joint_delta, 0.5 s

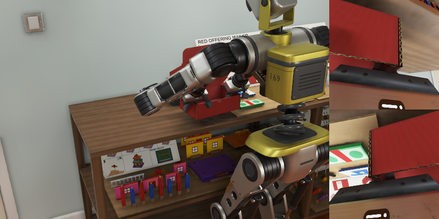R joints 46 34 -75 121 19 -91 76, 424 -91 67, 57 0 -82, -1 100 0, 9. L joints 45 41 -73 124 20 -87 76, 426 129 66, 57 1 -82, -2 100 0, 9. Torso joints 393. Base. Camera -945 897 718, 83 -40 -38, -45 -89 -4

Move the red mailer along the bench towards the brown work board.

R540336478333500519473491 L476636542485536613473491 B500500500
